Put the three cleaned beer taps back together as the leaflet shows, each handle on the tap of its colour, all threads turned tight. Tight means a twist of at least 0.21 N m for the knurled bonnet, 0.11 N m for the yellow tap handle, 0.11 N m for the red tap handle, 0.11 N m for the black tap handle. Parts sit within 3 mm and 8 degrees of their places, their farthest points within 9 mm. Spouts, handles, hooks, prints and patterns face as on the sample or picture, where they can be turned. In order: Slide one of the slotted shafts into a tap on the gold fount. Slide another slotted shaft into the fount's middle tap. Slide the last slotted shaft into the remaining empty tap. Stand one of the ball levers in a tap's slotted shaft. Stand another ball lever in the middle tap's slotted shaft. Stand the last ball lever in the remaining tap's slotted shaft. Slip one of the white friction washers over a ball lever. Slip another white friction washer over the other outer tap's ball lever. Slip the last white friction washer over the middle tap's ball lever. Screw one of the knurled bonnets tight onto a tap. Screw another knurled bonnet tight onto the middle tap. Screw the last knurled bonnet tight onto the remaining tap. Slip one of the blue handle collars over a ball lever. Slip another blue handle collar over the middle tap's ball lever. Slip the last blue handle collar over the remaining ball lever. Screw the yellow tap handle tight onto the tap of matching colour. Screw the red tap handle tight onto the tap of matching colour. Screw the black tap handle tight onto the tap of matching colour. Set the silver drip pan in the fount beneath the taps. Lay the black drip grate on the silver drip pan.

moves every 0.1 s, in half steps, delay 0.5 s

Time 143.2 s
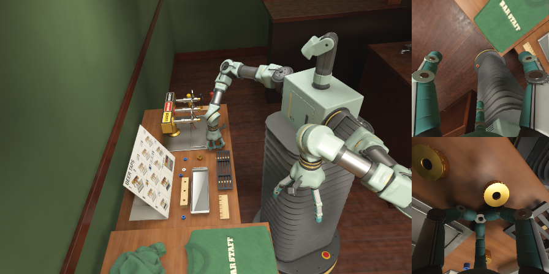C540 R486800577500600500519500402015t500484631i514508632m486508631e516695621 L558688393500600500402500521142t500582647i571459647m429459647e617655363

R468362501i494496496
R456364509
R447370521
R437376532
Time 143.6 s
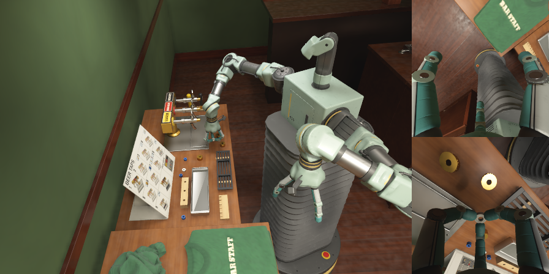C540 R486781575499600500519500402015t500484631i514508632m486508631e521688626 L559688393500600500402500521142t500582647i571459647m429459647e617655363

R427388542
R421400550
R421420554
R427440552 L502498500
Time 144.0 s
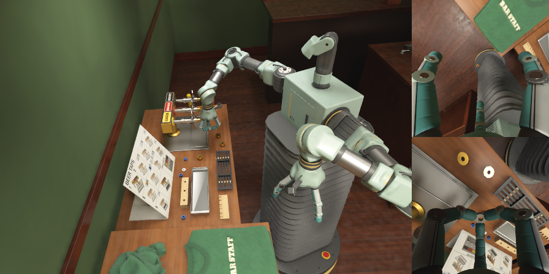C540 R480757575499600500519500402015t500484631i514508632m486508631e523679628 L558688393500600500402500521142t500582647i571459647m429459647e617655363

R443464544
R459484533
R477494521
hold
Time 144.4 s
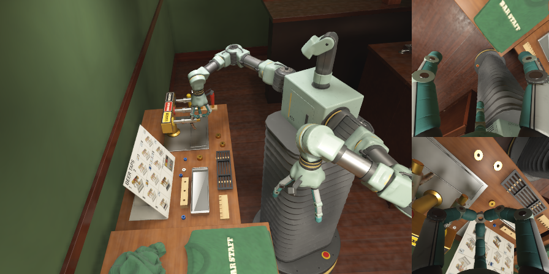C540 R469741581500600500519500402015t500484631i514508632m486508631e522676628 L559688393500600500402500521142t500582647i571459647m429459647e617655363

hold
hold
hold
hold
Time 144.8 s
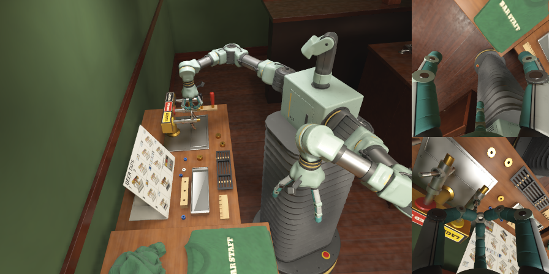C540 R458733588500600500519500402015t500484631i514508632m486508631e519674625 L558688393500600500402500521142t500582647i571459647m429459647e617655363

hold
R504512500
R504526500500498500500
R504532500
R504530500
R502530500500500500500
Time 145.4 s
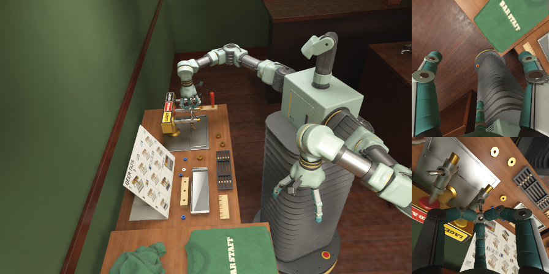C540 R457734589500600500519500402015t500484631i514508632m486508631e518674625 L558688393500600500402500521142t500582647i571459647m429459647e617655363

R502536500
R502542498
R502546498
R502542500
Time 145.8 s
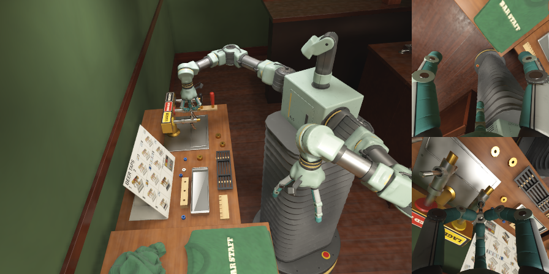C540 R457738589500600500520500402015t500484631i514508632m486508631e518675625 L558688393500600500402500521142t500582647i571459647m429459647e617655363

R502534500
hold
R502508500
hold
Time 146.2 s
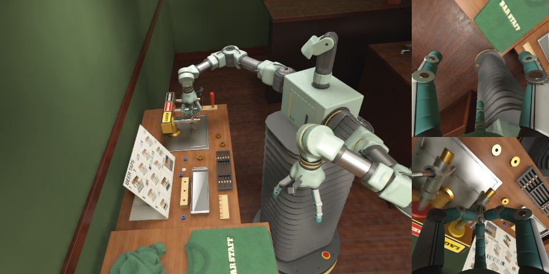C540 R457744589500600500519500402015t500484631i514508632m486508631e518677624 L558688393500600500402500521142t500582647i571459647m429459647e617655363

hold
hold
hold
Rt500502499i496496497m504499498
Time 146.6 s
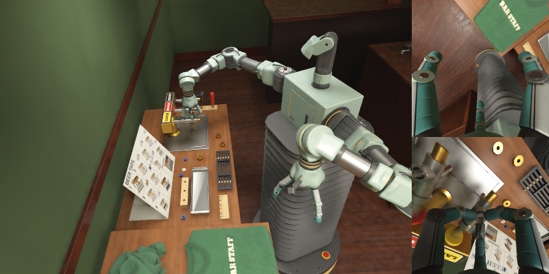C540 R457749589500600500519500402015t500484631i514508632m486508631e517679624 L558688393500600500402500521142t500582647i571459647m429459647e617655363

Rt500501500i498499499m502499499
Rt500499500i501500500m499500500
Rt500498500i502501500m498501500
Rt500496500i503502500m497502500
Rt500496500i503502500m497502500
hold
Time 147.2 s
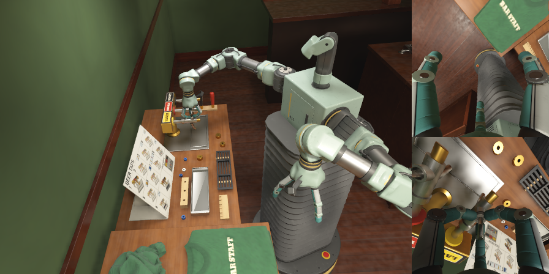C540 R457750589500600500519500402016t500484631i514507631m486508631e517679624 L558688393500600500402500521142t500582647i571459647m429459647e617655363

Ri502502501m498501501
Rt500499501i502501501m498501501
Rt500499501i502501501
hold
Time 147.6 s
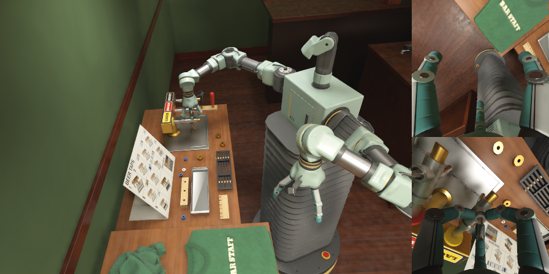C540 R457750589500600500519500402021t500481632i516509631m484509631e517679624 L558688393500600500402500521142t500582647i571459647m429459647e617655363

Rm499501500
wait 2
R502472500
R502448500e498480498 Le498500500
R502424500
R502416496500498500500
R497422476500488500500
R491438450500476500500
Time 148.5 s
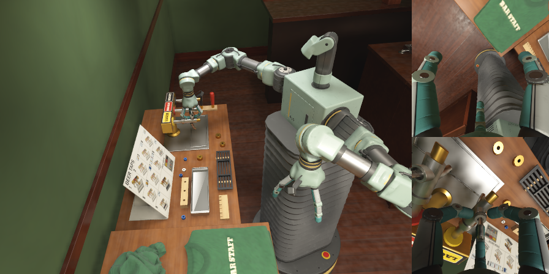C540 R457750589500600500519500402029t500478633i519511632m480511632e517679624 L558688393500600500402500521142t500582647i571459647m429459647e617655363

R484470422500464500500
R477504403500458500500
R475536395500454500500
R475556397498452502500
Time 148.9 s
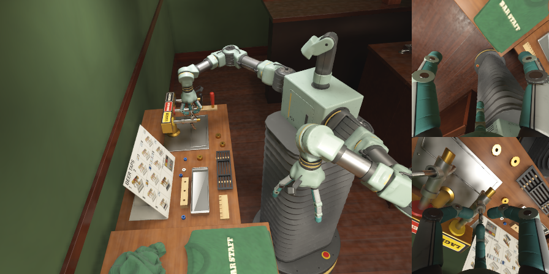C540 R457740589500600500519500402029t500478633i519511632m480511632e518676624 L558688393500600500402500521142t500582647i571459647m429459647e617655363

R477570403498450502500
R480578411498450502500
R480586415498450502500
R480590419498450502500
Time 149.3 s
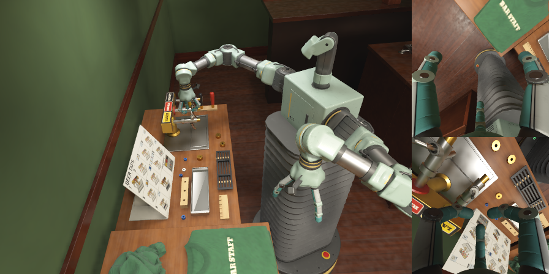C540 R454734579500600500535500406029t500478633i519511632m480511632e513673619 L558688393500600500402500521142t500582647i571459647m429459647e617655363

R480594423498450502500e456540431
R482596426500450502500
R482600430500450504500
R482600434500450504500
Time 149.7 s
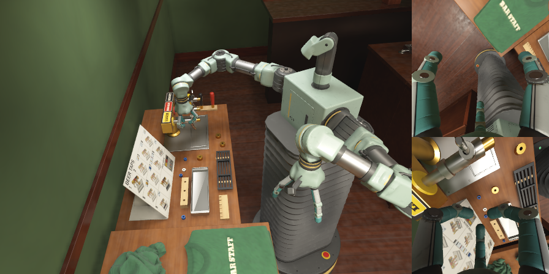C540 R450745563500600500559500420029t500478633i519511632m480511632e503676609 L558689393500600500402500521142t500582647i571459647m429459647e617655363

R484602438498450504500
R486602442498452502500
R489596450498456502500
R489584460500462502500
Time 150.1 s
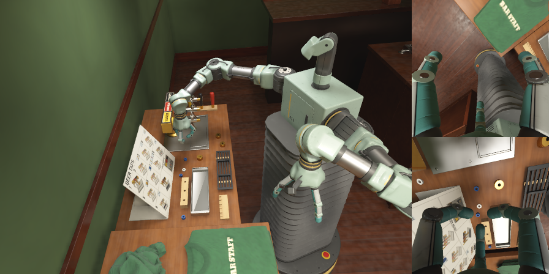C540 R447760550499600499580500439029t500478633i519511632m480511632e496683599 L558689393500600500402500521142t500582647i571459647m429459647e617655364

R493564472500470504500
R496546482500480502500
R500526492500488502500
hold
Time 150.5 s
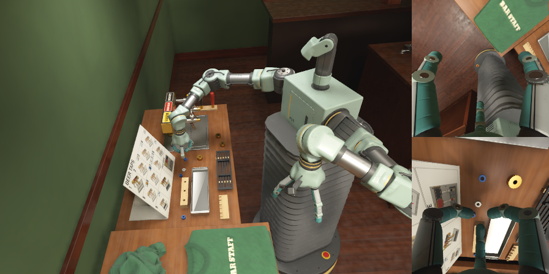C540 R444777539499600498593501464029t500478633i519511632m480511632e492692587 L558688393500600500402500521142t500582647i571459647m429459647e617655364

hold
hold
hold
hold
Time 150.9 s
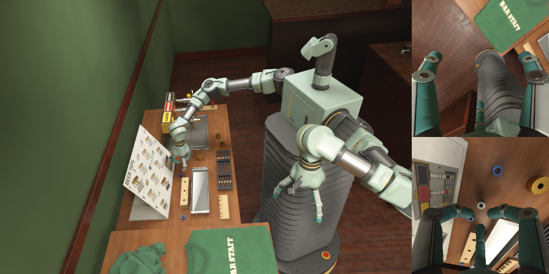C540 R442789533498600498598502482029t500478633i519511632m480511632e490699579 L558689393500600500402500521142t500582647i571459647m429459647e617655364

hold
R504518502
R506536502
R506548502
R504546502
R502538502
